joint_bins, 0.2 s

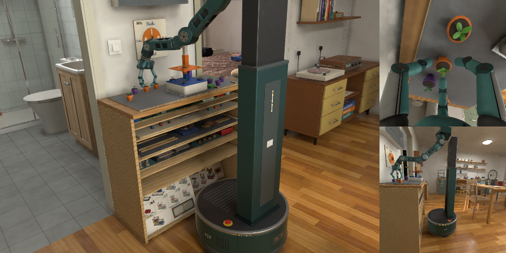R joints -19 39 47 -12 -51 -151, 612 181 874, -5 10 -99, -100 6 6, 53, tips 0 -34 152, 31 18 152, -30 17 153. Torso joints 769. Base. Camera -976 1150 1307, 72 -59 -37, -65 -76 -4

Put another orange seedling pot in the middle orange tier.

128 130 119 127 135 130 77 128 131 128 126 127 128 130 127 128 128 128 128 128
